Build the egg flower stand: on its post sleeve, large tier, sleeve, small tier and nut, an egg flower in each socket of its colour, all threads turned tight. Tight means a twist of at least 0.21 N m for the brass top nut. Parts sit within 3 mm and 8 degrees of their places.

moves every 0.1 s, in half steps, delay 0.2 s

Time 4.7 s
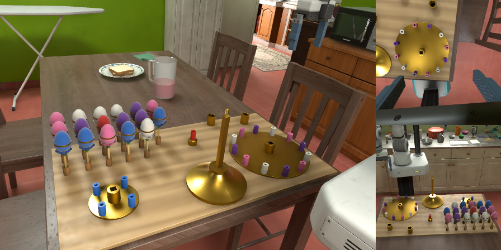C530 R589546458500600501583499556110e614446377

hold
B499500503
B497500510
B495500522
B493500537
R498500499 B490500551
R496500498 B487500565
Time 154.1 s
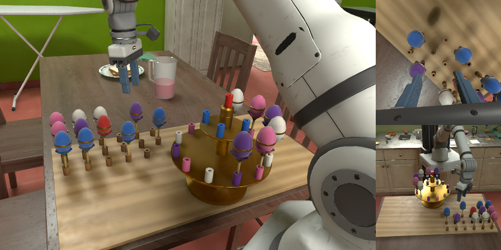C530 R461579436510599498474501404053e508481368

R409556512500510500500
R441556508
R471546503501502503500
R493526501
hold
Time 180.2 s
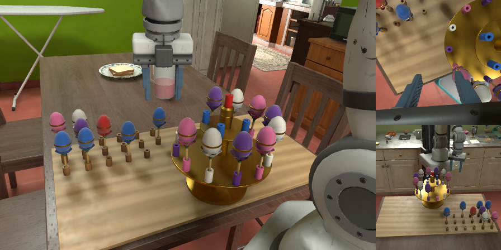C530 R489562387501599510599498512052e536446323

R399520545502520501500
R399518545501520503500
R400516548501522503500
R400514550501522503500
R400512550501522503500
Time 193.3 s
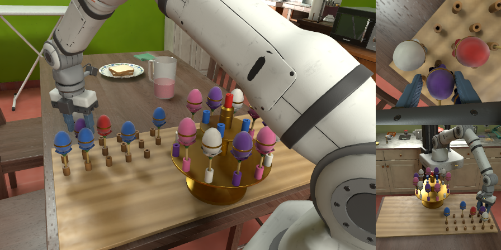C530 R430608419503599510596500473052e487497362

hold
hold
hold
hold
hold
hold
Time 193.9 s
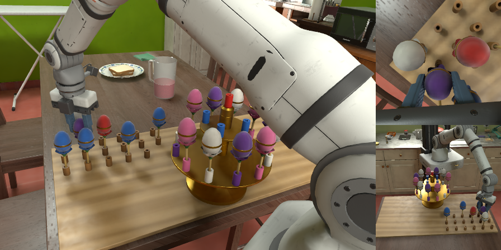C530 R430608419502599510596501473040e487497362

hold
R501488503
R502474505
R502452505
R504434502
R510416496
R527412487
R555426477
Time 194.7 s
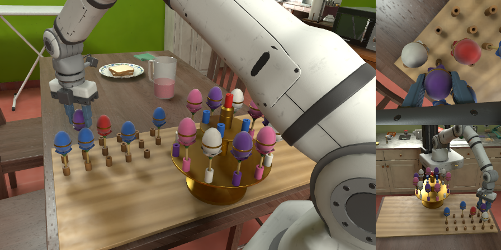C530 R431599420502599510596501473040e489492361

R583448467
R598462460
R603466460
R603468460
R603468460
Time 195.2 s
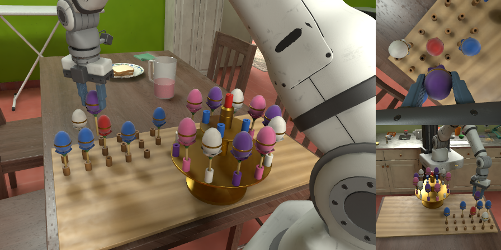C530 R446583414501599510596501473040e501474354

R603468460
R603470460
R597476464
R586480468
R568486476
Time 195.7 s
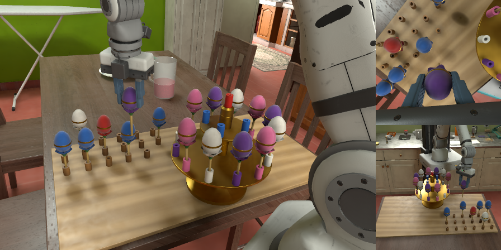C530 R472575404502599510596501473040e519458343

R553490481
R558490480
R570490477
R563494478
R540500486
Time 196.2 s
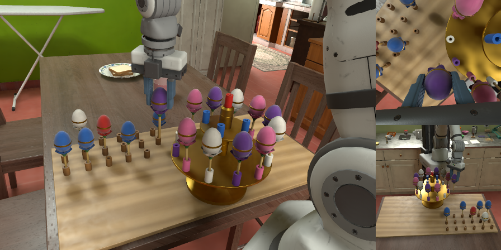C530 R490572398502599510596501473040e530451335

R518504494
hold
hold
hold
hold
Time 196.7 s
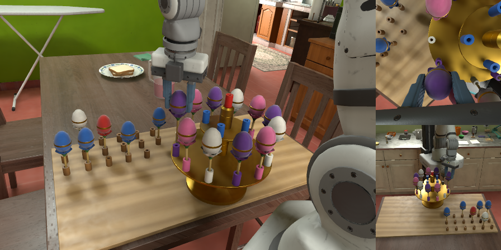C530 R499571394502599510596501473040e535449332

hold
hold
R499500502
hold
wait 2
R501510498
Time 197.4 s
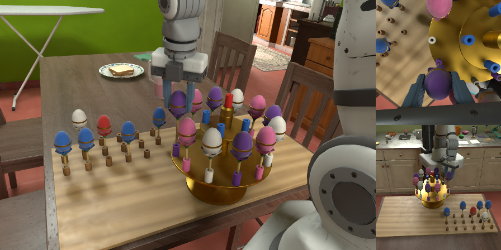C530 R499571395502599510596501473040e535449332

R501522498497500501500
R498534499
R497538501499500497500
R496536500500500496500
R496530500500500496512
R497518501
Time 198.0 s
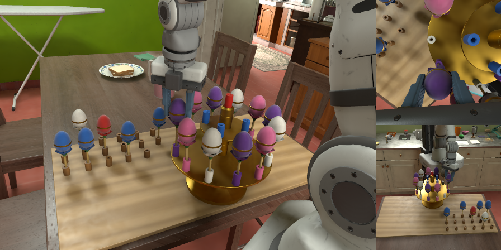C530 R499577395502600509596500473040e532451336

hold
hold
hold
hold
R500480500
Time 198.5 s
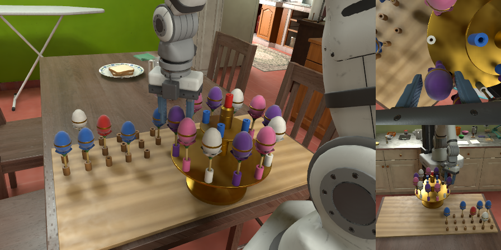C530 R498582395504600509596498473052e529452339

R500454500
R497422501
R491408505
R468414519
R441436532500498500500
